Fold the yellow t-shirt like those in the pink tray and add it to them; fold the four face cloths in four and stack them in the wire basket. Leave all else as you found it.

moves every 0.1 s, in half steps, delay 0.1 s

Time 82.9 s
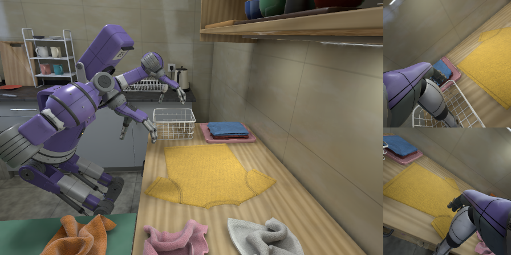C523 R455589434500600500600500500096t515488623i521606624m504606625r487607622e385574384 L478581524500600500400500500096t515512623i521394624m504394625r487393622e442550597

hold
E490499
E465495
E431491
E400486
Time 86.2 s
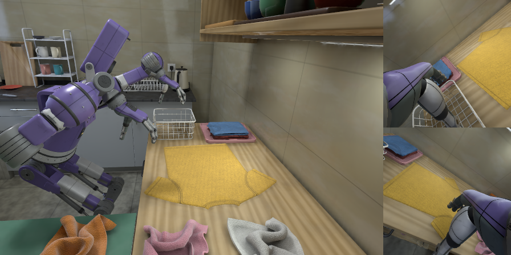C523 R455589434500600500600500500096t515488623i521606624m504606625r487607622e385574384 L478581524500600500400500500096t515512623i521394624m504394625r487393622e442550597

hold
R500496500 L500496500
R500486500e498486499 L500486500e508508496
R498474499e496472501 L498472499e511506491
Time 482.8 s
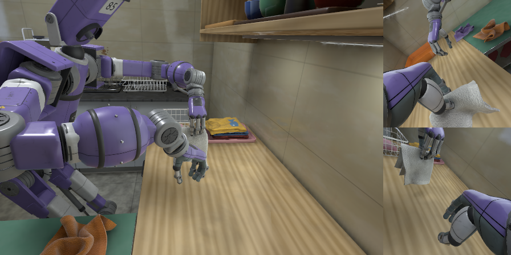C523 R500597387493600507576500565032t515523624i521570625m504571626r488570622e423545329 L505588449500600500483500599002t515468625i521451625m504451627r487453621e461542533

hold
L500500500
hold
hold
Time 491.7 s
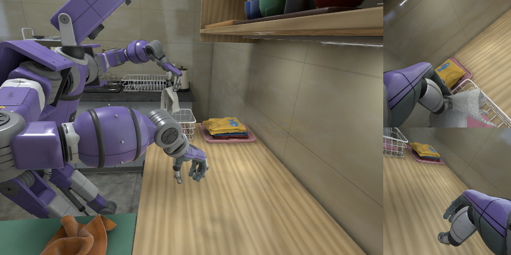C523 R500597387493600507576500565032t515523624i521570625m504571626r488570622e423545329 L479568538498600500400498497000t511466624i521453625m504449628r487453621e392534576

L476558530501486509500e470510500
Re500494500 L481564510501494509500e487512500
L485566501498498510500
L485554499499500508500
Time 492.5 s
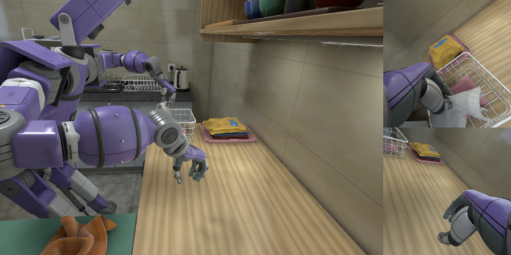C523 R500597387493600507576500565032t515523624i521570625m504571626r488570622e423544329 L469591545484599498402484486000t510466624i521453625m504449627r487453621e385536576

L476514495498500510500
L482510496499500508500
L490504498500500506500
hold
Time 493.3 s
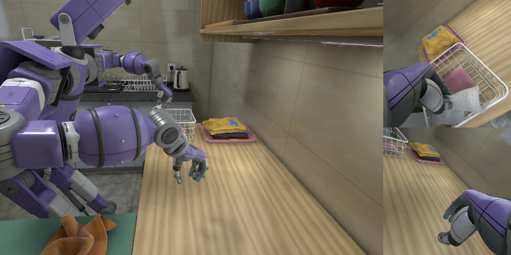C523 R500597387493600507576500565032t515523624i521570625m504571626r488570622e423544329 L463594544475597497404475487000t510466624i521453624m504449627r487453621e384536576

hold
hold
hold
hold
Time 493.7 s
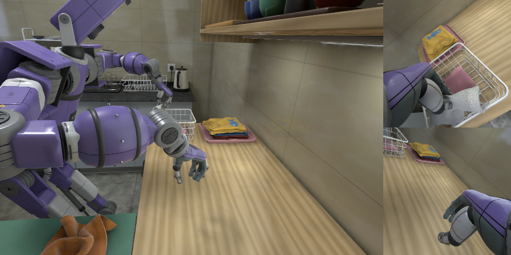C523 R500597387493600507576500565032t515523624i521570625m504571626r488570622e423544329 L463594544475597497404475487000t510466624i521453624m504449627r487453621e384536576

hold
L500504500499500504500
L502508501499500508500
L506514500497500514500
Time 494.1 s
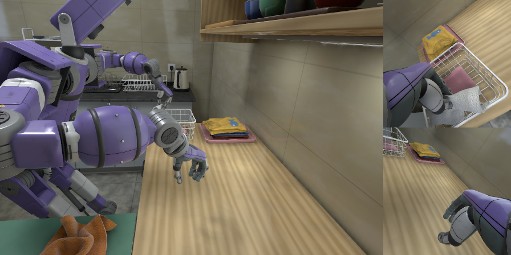C523 R500597387493600507576500565032t515523624i521570625m504571626r488570622e423544329 L463594544475597496404474487000t510466624i521453624m504449627r487453621e384536576

L512516502498498516500
L516516502499500515500
L523516502498500510500
L526516503499500508500
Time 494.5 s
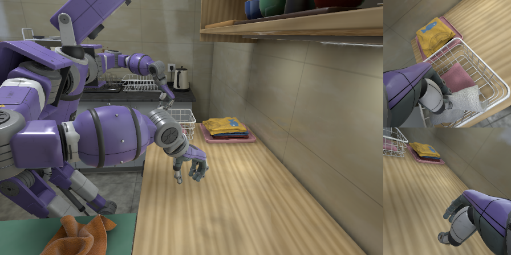C523 R500597387493600507576500565032t515523624i521570625m504571626r488570622e423544329 L465597545465593495407464487000t510466624i521453624m504450627r487453621e392536576

L530516505499500508500
L530516505
L530518505
L528518504501500498500
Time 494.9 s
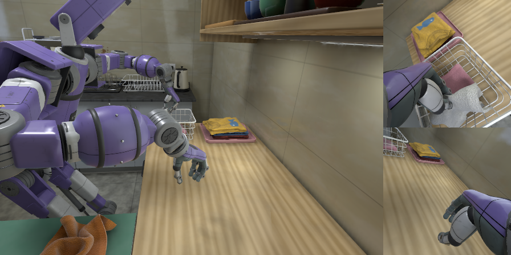C523 R500597387493600507576500565032t515523624i521570625m504571626r488570622e423544329 L472601546460591494410459487000t510466624i521453624m504449627r487453621e402537576

L528518504
L528518504501500496500
L528520504502500494500
L526522505502500490500
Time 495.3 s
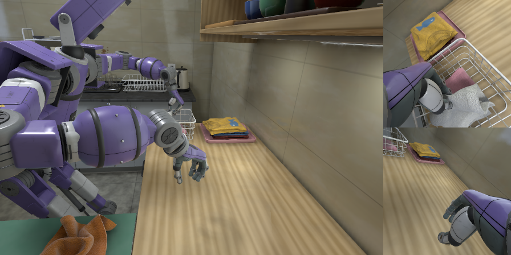C523 R500597387493600507576500565032t515523624i521570625m504571626r488570622e423544329 L477605546461592495409461487000t510466624i521453624m504449627r487453621e405537575

L525522503500500487500
L523522502501500485500
L522524504503500486500
L520524503504500484500
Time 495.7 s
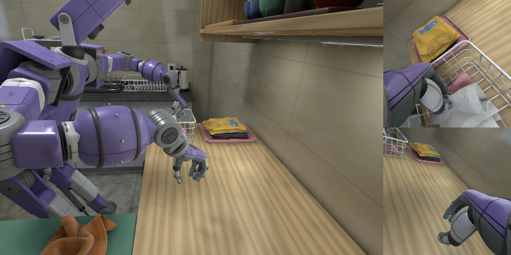C523 R500597387493600507576500565032t515523624i521570625m504571626r488570622e423544329 L483610547468595495406468487000t510466624i521453624m504449627r487453621e407539575

L518526502502500482500
L516526504502500482500
L512522502502498482500
L510520502502498484500
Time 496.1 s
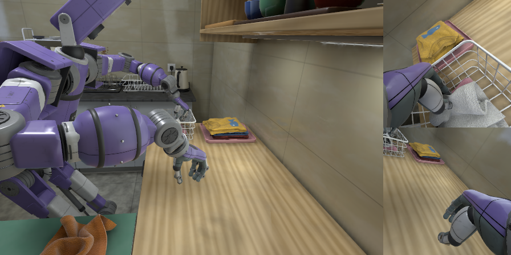C523 R500597387493600507576500565032t515523624i521570625m504571626r488570622e423544329 L488616548482598498403481486000t510466624i521453625m504449627r487453621e407540575

L508518501501500485500
L506516502502500490500
L502512501501500492500
hold
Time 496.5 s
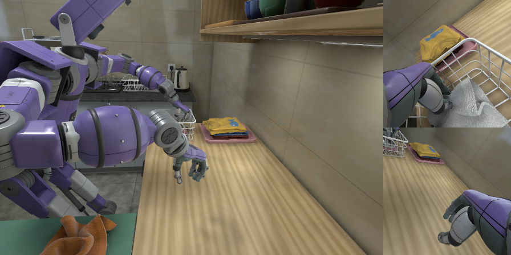C523 R500597387493600507576500565032t515523624i521570625m504571626r488570622e423544329 L490619548491600499402490486000t510465624i521453625m504449627r487453621e406541575

L500504500
hold
hold
hold
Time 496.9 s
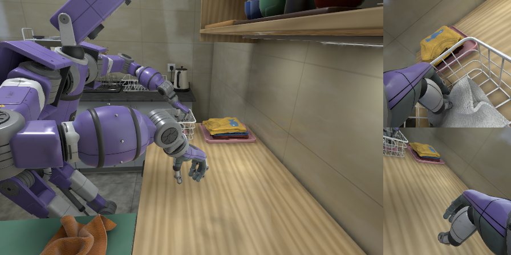C523 R500597387493600507576500565032t515523624i521570625m504571626r488570622e423544329 L490620548492600499401492486000t510465624i521453625m504449627r487453621e406542575

Lt509465483i497517491m501512492r500497501
Lt506484494i499500498m500498496r499488501
Lt505505500i500484501m499487499r499483501
Lt504511501i500481501m498484498r500481501
Lt505515502i499481500m499486499r501489499
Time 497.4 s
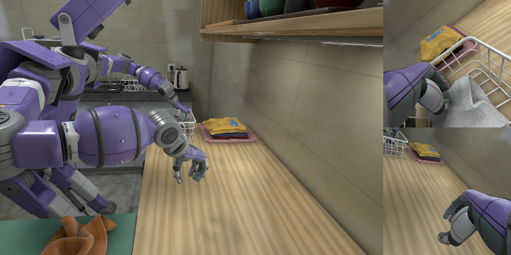C523 R500597387493600507576500565032t515523624i521570625m504571626r488570622e423544329 L490620548492600499401492486009t513465623i521443625m504440626r486439623e406542575

Lt503513501i499490499m500493499
Lt502509500i500497499
Li500501500m500501500
L500500500501500498500
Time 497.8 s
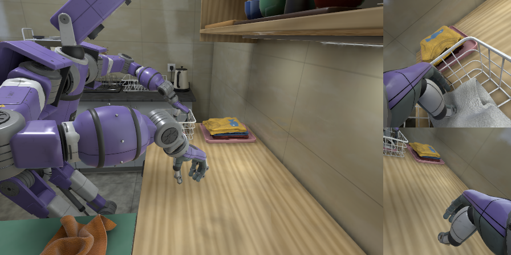C523 R500597387493600507576500565032t515523624i521570625m504571626r488570622e423544329 L490620548492600499401492486034t516478624i521430625m504430625r487431621e406542575

L498498499500500494500t500501501
L498496499502500488500t500500501i500501500
L497496501504500484500t500499501
L497494501502500482500t499498500
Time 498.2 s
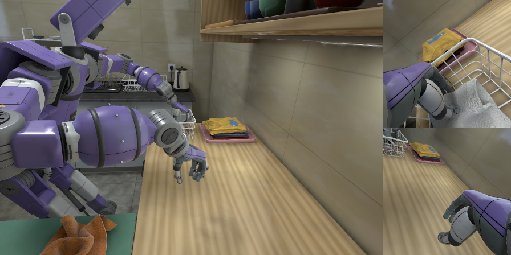C523 R500597387493600507576500565032t515523624i521570625m504571626r488570622e423544329 L490619548498600500401498486033t516479625i521431625m504431625r487431621e404541575

L497494501503500480500t499498500
L498496499503500480500t499498500
L496496499502500482500t499497500
L498496499501500485500
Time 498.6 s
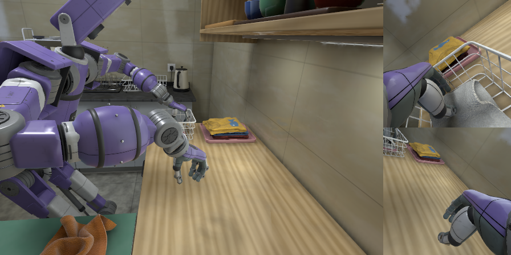C523 R500597387493600507576500565032t515523624i521570625m504571626r488570622e423544329 L490618548512599502402512486032t515478625i521431625m504431625r487431621e400541576

L498496499500500487500t500497500
L500492500501500492500
L502486501
L504476501
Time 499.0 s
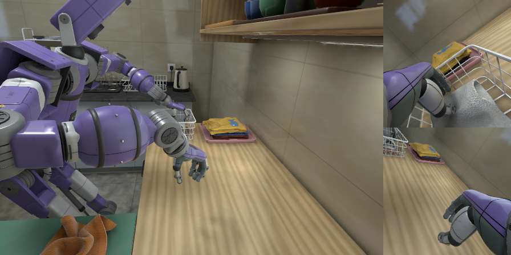C523 R500597387493600507576500565032t515523624i521570625m504571626r488570622e423544329 L490616548520598503403520486029t515475625i521431625m504431625r487431621e397541576

L506466500
L506458500499500502500t500500499
L502456501500500506500
L500454500499500508500t500501500
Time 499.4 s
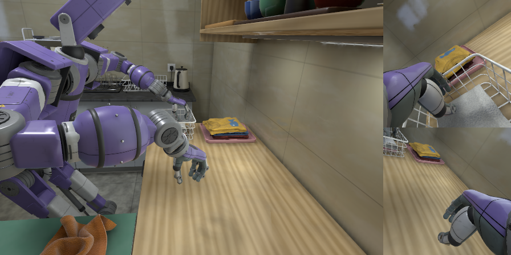C523 R500597387493600507576500565032t515523624i521570625m504571626r488570622e423544329 L491608548518598503403518486028t515474624i521431625m504431625r487431621e395539576

L500454500498500510500
L499452502498500510500
L496454500498500510500
L494458498499500508500
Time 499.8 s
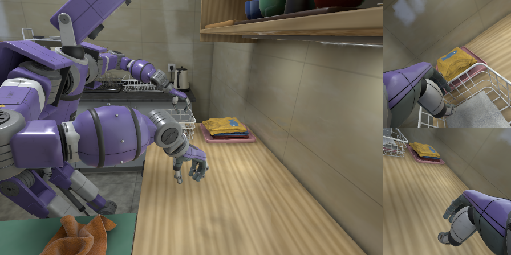C523 R500597387493600507576500565032t515523624i521570625m504571626r488570622e423544329 L490599548512599502402512486029t515475624i521431625m504431625r487431621e394537576

L494458498499500508500
L494466498499502508500
L494474498498502506500
L496486500499500504500
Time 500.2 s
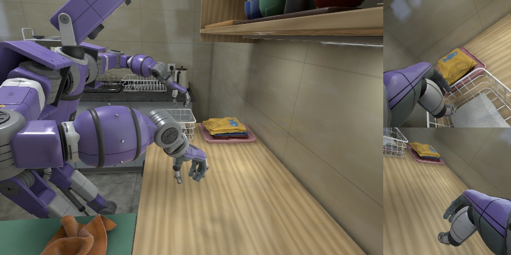C523 R500597387493600507576500565032t515523624i521570625m504571626r488570622e423544329 L489591548506600501401506486029t515475624i521431625m504431625r487431621e393536576

hold
hold
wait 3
L502502501
hold
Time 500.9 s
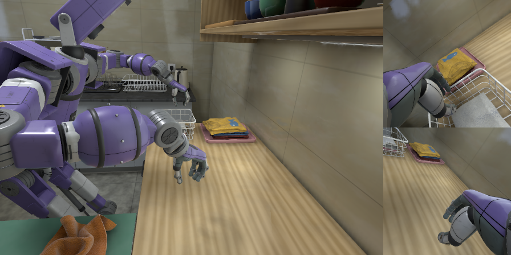C523 R500597387493600507576500565032t515523624i521570625m504571626r488570622e423544329 L488590548505600500401505486029t515475624i521431625m504431625r487431621e393536576

hold
hold
L497504490
L495510479500500504500
L493520466500500506500
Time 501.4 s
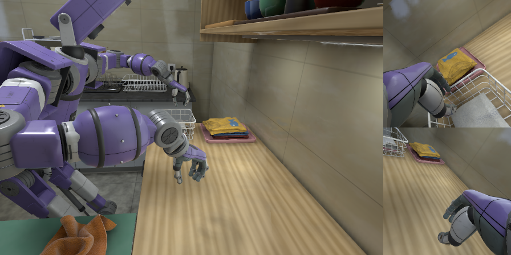C523 R500597387493600507576500565032t515523624i521570625m504571626r488570622e423544329 L488590547505600501401505486029t515475624i521431625m504431625r487431621e394536576

L494530457499500508500
L492536457498500510500
L494540459498500512500
L495546466498500512500
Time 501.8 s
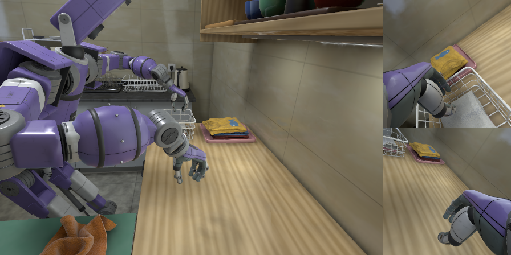C523 R500597387493600507576500565032t515523624i521570625m504571626r488570622e423544329 L487596539499600500401499486029t515475624i521431625m504431625r487431621e399538576

L499550474498500510500
L498556482499500508500
L500556489
L500544496499500502500
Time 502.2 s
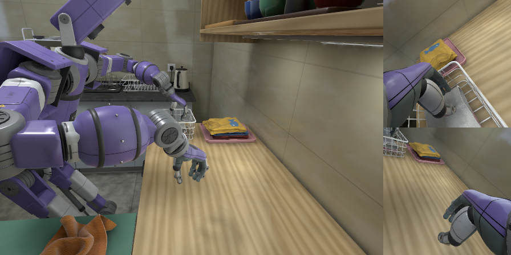C523 R500597387493600507576500565032t515523624i521570625m504571626r488570622e423544329 L486608533491600499401490486029t515475624i521431625m504431625r487431621e407542574

L498532499
L497518501
L497506501
L493502502
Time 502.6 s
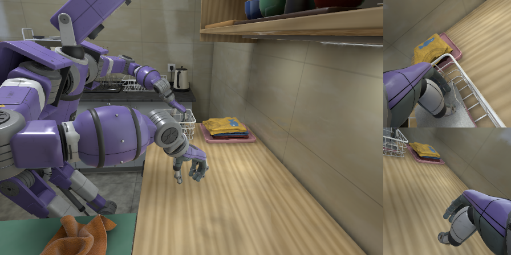C523 R500597387493600507576500565032t515523624i521570625m504571626r488570622e423544329 L485614533490599499401490486029t515475624i521431625m504431625r487431621e408543574

L489502502
L489504502
L489504502
L489504502
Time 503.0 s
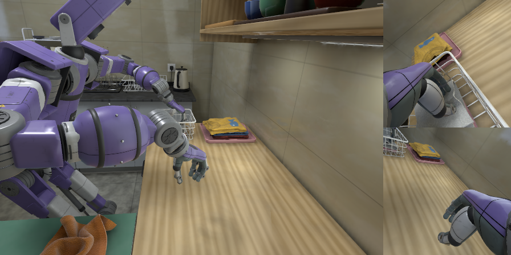C523 R500597387493600507576500565032t515523624i521570625m504571626r488570622e423544329 L483615533490600499401490486029t515475624i521431625m504431625r487431621e405543575

L487502501
L489502502
L489504502
L490504503
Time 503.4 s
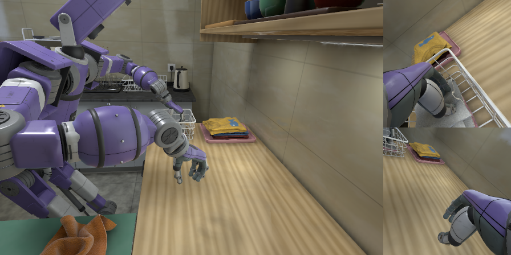C523 R500597387493600507576500565032t515523624i521570625m504571626r488570622e423544329 L481615534490600499401490486029t515475624i521431625m504431625r487431621e404542575

L493502502
hold
hold
hold
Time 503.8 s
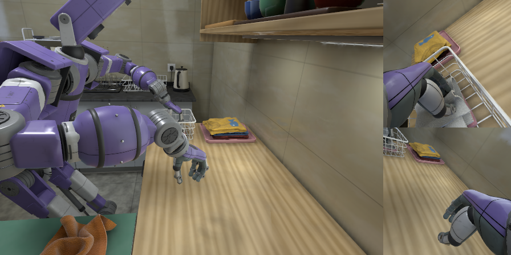C523 R500597387493600507576500565032t515523624i521570625m504571626r488570622e423544329 L479616534490600499401490486029t515475624i521431625m504431625r487431621e403542575

L500492500499500502500
L500484500500500506500
L501478498498500510500
L501476498498500512500
L497482497497500514500
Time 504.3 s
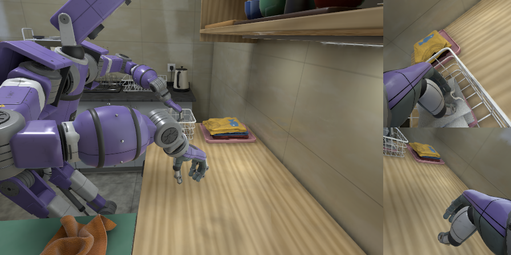C523 R500597387493600507576500565032t515523624i521570625m504571626r488570622e423544329 L479613534486599498402486486029t515475624i521431625m504431625r487431621e403541575

L494488493499500515500
L486496493499500515500
L480502491499500515500
L476504489497500514500
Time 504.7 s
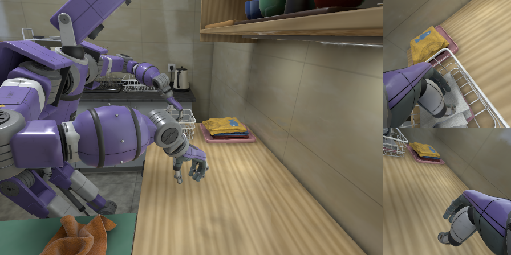C523 R500597387493600507576500565032t515523624i521570625m504571626r488570622e423544329 L477610533476597497404476486029t515475624i521431625m504431625r487431621e405541575

L478506490497500514500
L481518493498500510500
L487528495500500506500
L492528497500500504500
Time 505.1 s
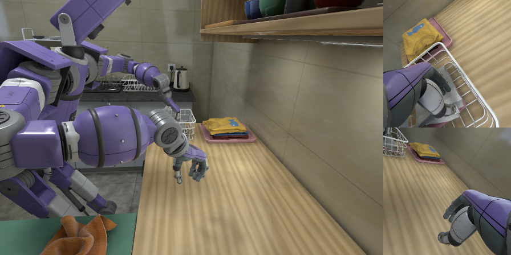C523 R500597387493600507576500565032t515523624i521570625m504571626r488570622e423544329 L472613530467594495407467487029t515475624i521431625m504431625r487431621e406542575

L496520499
L497512501499500502500
L496504500
L493500502
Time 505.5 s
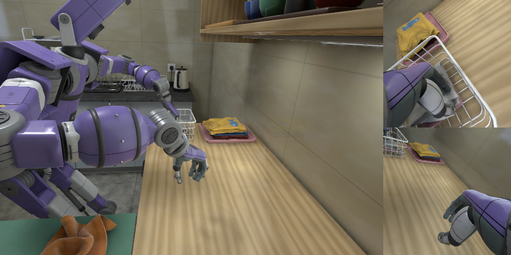C523 R500597387493600507576500565032t515523624i521570625m504571626r488570622e423544329 L471617530465594495407465487029t515475624i521431625m504431625r487431621e407543574

L489500502
L489500502
L489500502
L490500503
